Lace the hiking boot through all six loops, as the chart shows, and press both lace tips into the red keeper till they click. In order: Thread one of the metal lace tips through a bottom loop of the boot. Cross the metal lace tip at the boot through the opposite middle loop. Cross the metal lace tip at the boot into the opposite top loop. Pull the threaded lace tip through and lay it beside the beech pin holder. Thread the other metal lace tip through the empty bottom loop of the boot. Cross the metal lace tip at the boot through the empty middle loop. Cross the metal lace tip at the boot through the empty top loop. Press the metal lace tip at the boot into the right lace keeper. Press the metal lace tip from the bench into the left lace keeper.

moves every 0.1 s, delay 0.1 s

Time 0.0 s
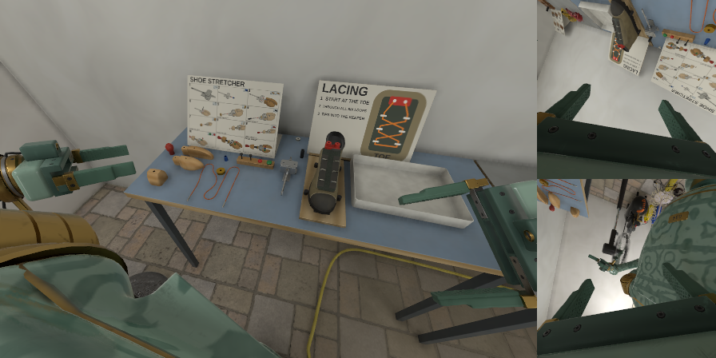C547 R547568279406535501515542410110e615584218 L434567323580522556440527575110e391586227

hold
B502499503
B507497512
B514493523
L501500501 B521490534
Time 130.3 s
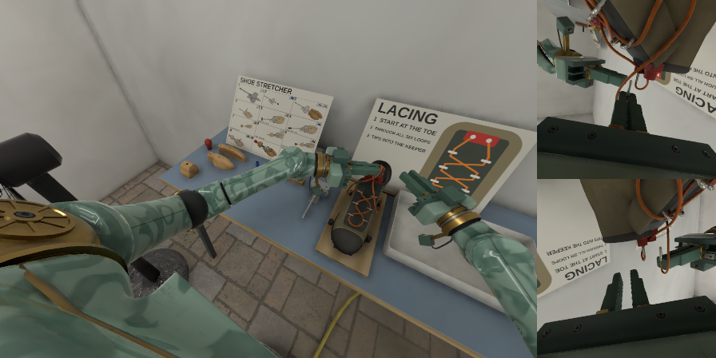C547 R588596342475500597403500475014e601601218 L571596344599500488512499599003e452601317

hold
hold
L499500510
R500500500500501500500 L499501519
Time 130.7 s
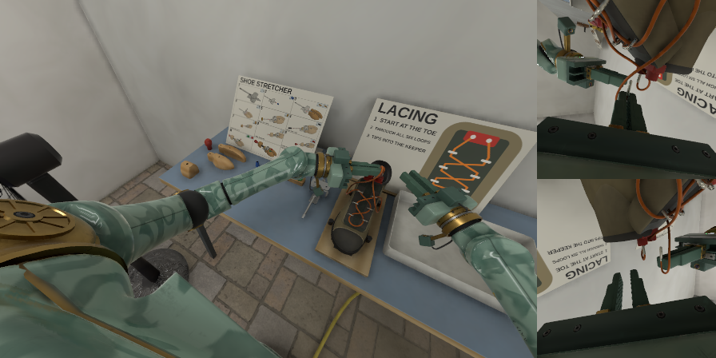C547 R588596342475500597403500475014e602601217 L572596344599500488512499599003e453601318

L500501517
L500502509
R499499499 L500503503
L499503500
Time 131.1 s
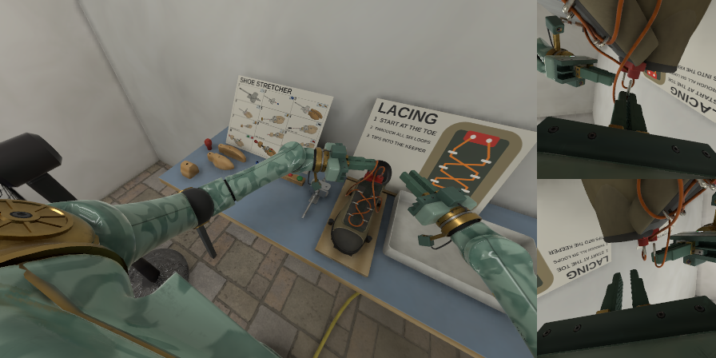C547 R588596342476500597403500476014e602600217 L571597350599500488512499599003e456600318

L499504500
L500505500
hold
L500504500
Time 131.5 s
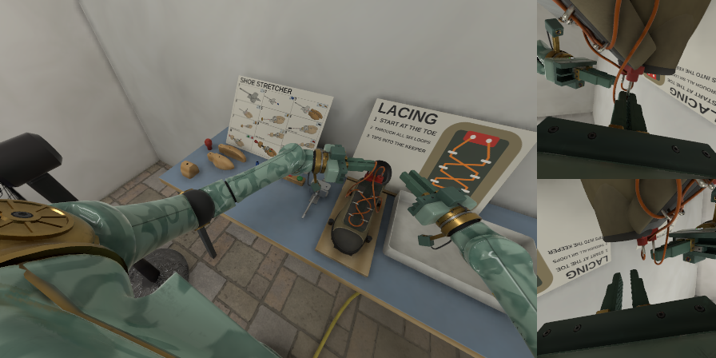C547 R588596342476500597403500476014e602600217 L572598350599499488512499599003e456601318

hold
hold
L501500500
L501496500
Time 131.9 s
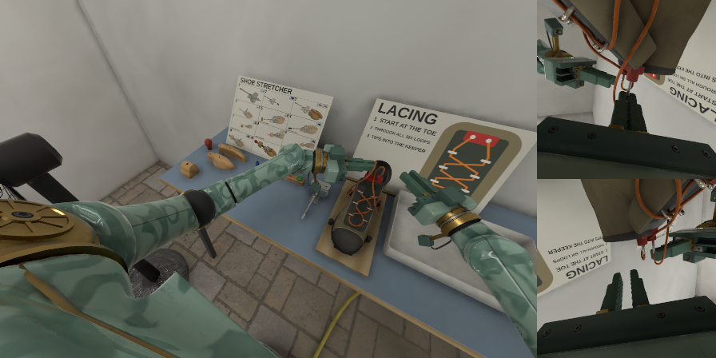C547 R588596342476500597403500476014e602600218 L571598351599499489511499599003e456601318

hold
L501498499
hold
L500502499
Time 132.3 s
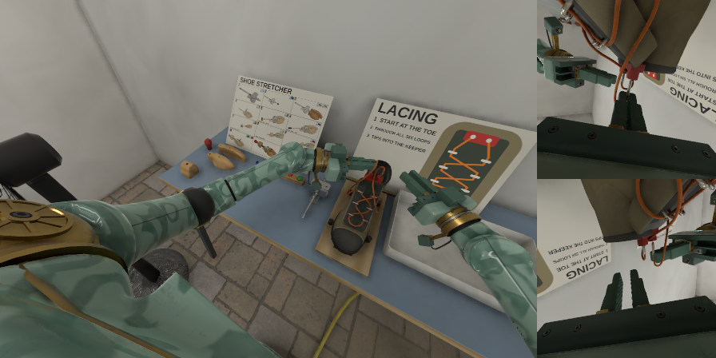C547 R588596342476500597403500476014e602600217 L572597350599500488512499599003e456600318

L500504500
L500504500
L500503499
hold
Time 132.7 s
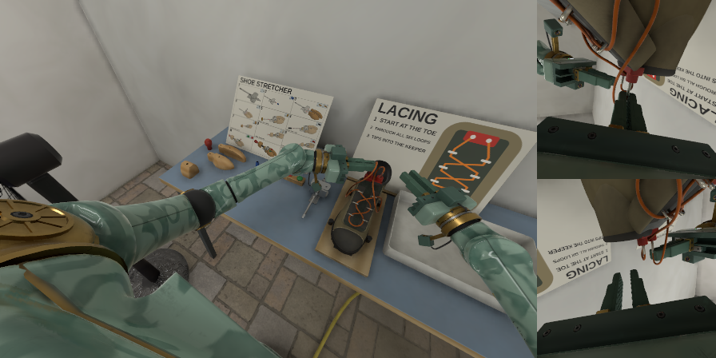C547 R588596342476500597403500476014e602600217 L572598350599500489511499599003e457601318

hold
L500503499
L500504499
L500506499
L500507499
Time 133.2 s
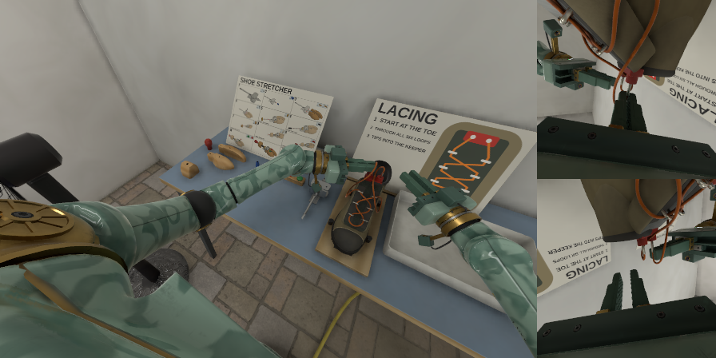C547 R588596342476500597403500476014e602600217 L572599350599499489511499599003e457601317

L500508499
L500509500
hold
hold
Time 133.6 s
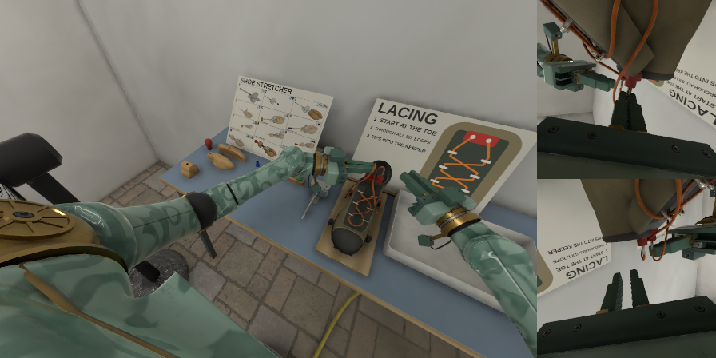C547 R588596342476500597403500476014e602600218 L572600351599499489511499599003e458602317

L500503499
L500500499500500502511
hold
hold
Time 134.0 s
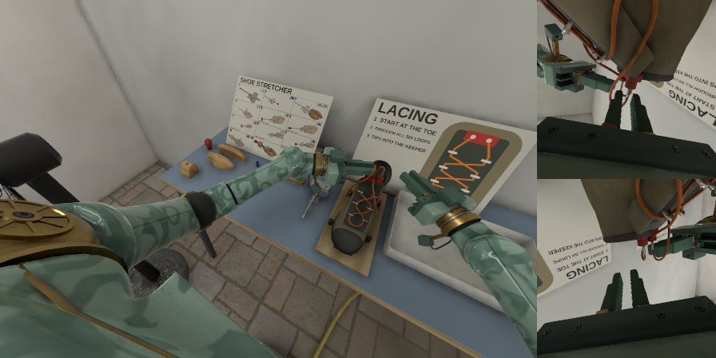C547 R588596342476500597403500476014e602600217 L572600350599500489511500599014e457601316

hold
R501498497500499500526 L498499500
R507494485500498500500 L488498502
R514490471500497500500 L475495503500499500526
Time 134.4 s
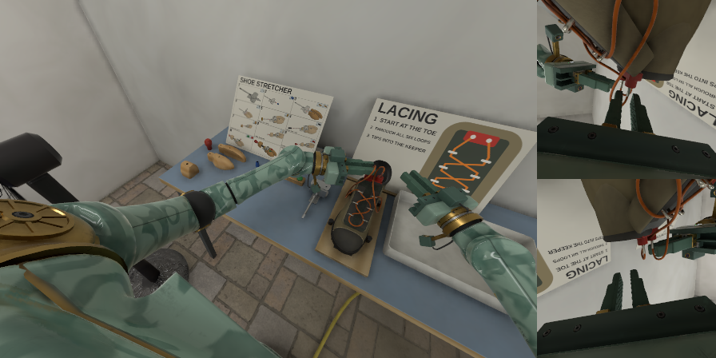C547 R588595341475500597403500475014e602600217 L571600350599500489511499599014e456601317

R517487463500496500500 L464490504500496500500
R516486462500496500500 L458486505500492500500
R516486463500496500500 L455483507500489499500
R516487466500496500500 L453482508500489499500
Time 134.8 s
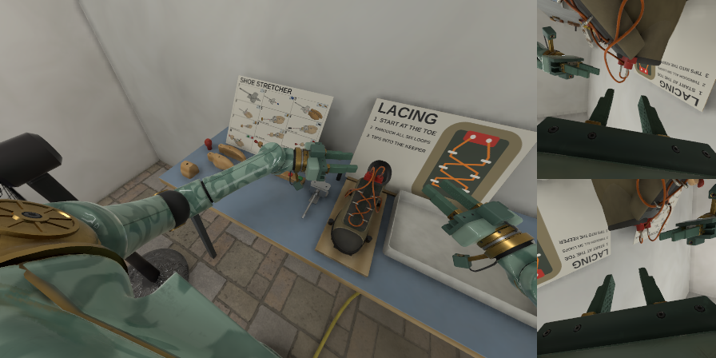C547 R595590326470501595405500470040e607598204 L555596353600501497503500600040e442601317

R510491478 L453481508500489499500
L457482507500489499500
L473489504500493499500
hold
